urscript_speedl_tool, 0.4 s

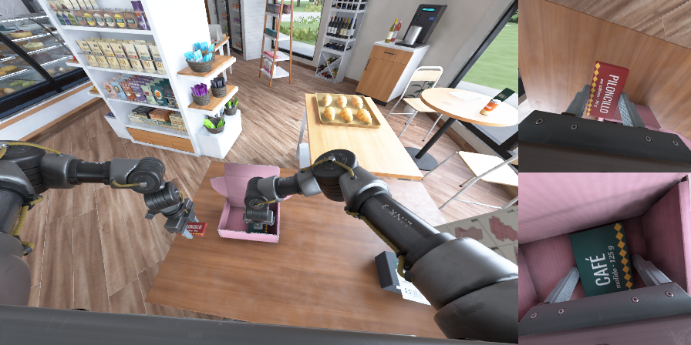R 0 714 363, 3 96 28, 100 0 -9, 97. L -255 627 292, 14 99 -1, 10 0 99, 51. Base. Camera 734, 0 73 68, 100 0 0

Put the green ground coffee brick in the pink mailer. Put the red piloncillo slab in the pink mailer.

speedl(in_tool([0.035, -0.001, -0.122, 0.00, 0.00, 0.00]), a=5) # right
rq_move(29) # right
speedl(in_tool([0.000, 0.000, 0.000, 0.00, 0.00, 0.00]), a=5) # left
rq_move(158) # left
set_base([0.000, 0.000, 0.000])
